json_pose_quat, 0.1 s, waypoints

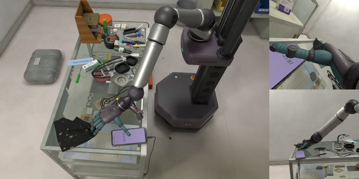R 550 573 748, 29 19 -94, 78 53 35, 94, tips 119 -3 46, 21 106 124, 4 107 125, -12 102 122, -29 103 103. Camera 385 966 1631, 3 -58 -81, -100 -6 0
{"arm": {"position": [0.550, 0.573, 0.748], "rotation": [0.083, 0.461, 0.870, 0.155], "gripper": 0.094, "thumb": [0.119, -0.003, 0.046], "index": [0.021, 0.106, 0.124], "middle": [0.004, 0.107, 0.125], "ring": [-0.012, 0.102, 0.122], "little": [-0.029, 0.103, 0.103]}}

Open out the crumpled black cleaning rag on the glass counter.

{"arm": {"position": [0.570, 0.563, 0.773], "rotation": [0.081, 0.466, 0.868, 0.150], "middle": [0.004, 0.106, 0.125], "little": [-0.028, 0.104, 0.102]}}
